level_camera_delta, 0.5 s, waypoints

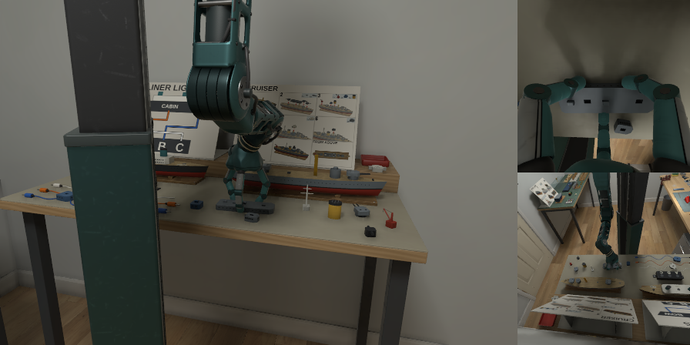R -33 306 843, 0 100 0, 76 0 -65, 63, tips 0 -38 152, 33 19 152, -37 22 152. Base. Camera 322, 1 26 97, 100 -2 0

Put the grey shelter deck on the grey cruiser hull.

R513455517523500498476t500517495i478487491m527485490 B500500500
